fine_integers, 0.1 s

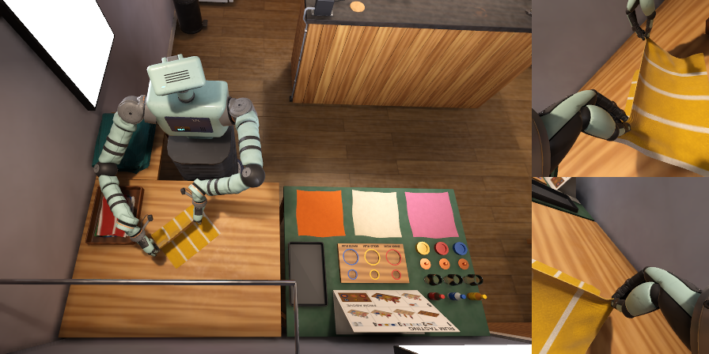R 582 -150 128, 0 20 -98, 90 42 8, 0, tips 13 38 102, 16 45 105, 4 43 103. L 431 25 128, -9 -6 -99, -100 0 9, 0, tips 13 -36 103, 18 -47 105, 4 -46 104. Base. Camera 758 288 1495, -37 4 -93, -1 100 4
58165,-15004,12828,-16193,-25551,-2515,0,1280,3772,10225,1627,4547,10471,390,4331,10297,43119,2464,12752,21475,-21444,-273,0,1280,-3558,10327,1781,-4650,10527,387,-4579,10410,0,0,0

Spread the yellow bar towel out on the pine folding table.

59120,-14184,11602,-16442,-25438,-2437,0,1494,5024,9648,1632,3481,10020,402,4205,10239,44036,3347,11504,21548,-21020,-605,0,1345,-4109,10122,1726,-4071,10320,333,-4471,10342,-6,2,0
